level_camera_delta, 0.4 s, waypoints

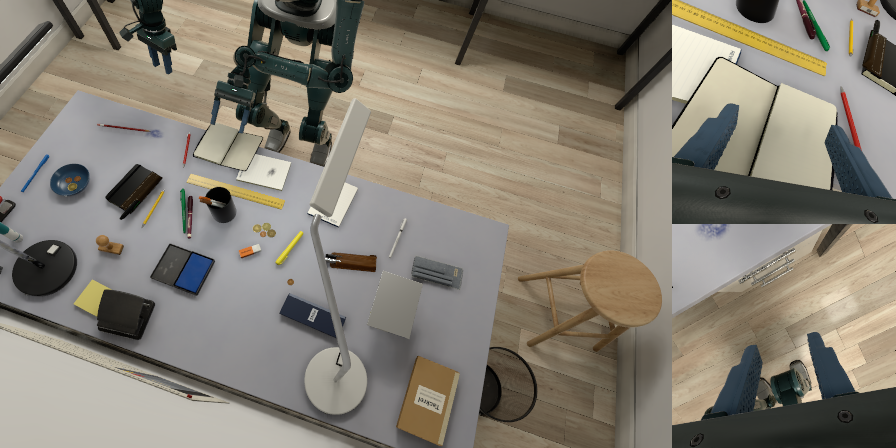R -498 983 989, -11 98 -16, -83 0 55, 42. L -283 1034 806, -26 57 -78, -96 -14 22, 79. Base. Camera 1111, 5 91 42, 100 -5 0

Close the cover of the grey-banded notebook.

R500500500 L550468513502485526455 B500500500
